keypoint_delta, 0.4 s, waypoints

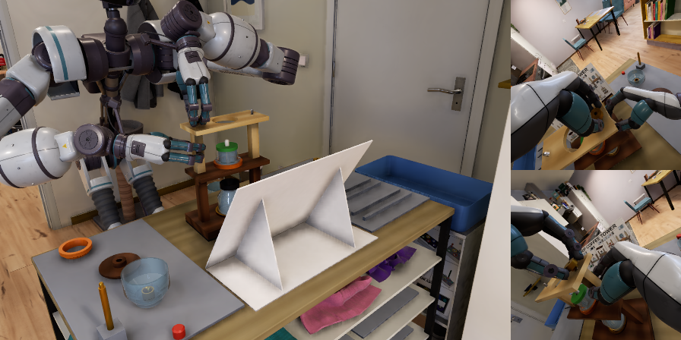R -170 343 1004, 81 26 52, 54 0 -84, 18, tips 22 40 153, 31 77 154, 5 78 154. L -162 259 1009, -1 100 1, -45 -1 89, 26, tips 21 -35 154, 34 -81 154, 9 -81 154. Base. Camera 588, -1 38 93, 100 3 0

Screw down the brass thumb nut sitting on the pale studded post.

R500501500508500487492500512t503534486i498475490m501489495 L498502497518500485490500519t504471490i498513496m500513495 B500500500
